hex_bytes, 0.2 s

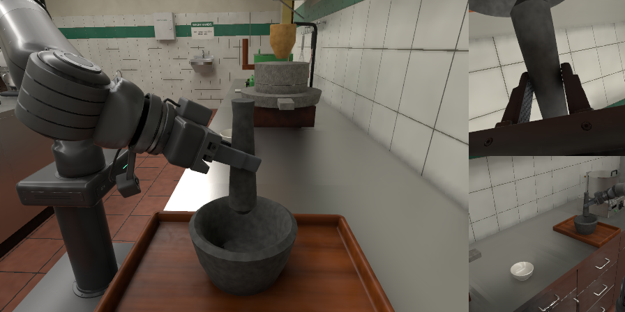R 10 148 360, 79 46 39, -44 0 90, 36. Camera 1219, -1 37 93, 100 2 0

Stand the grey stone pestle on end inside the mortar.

8EC7F988A800800800FFF
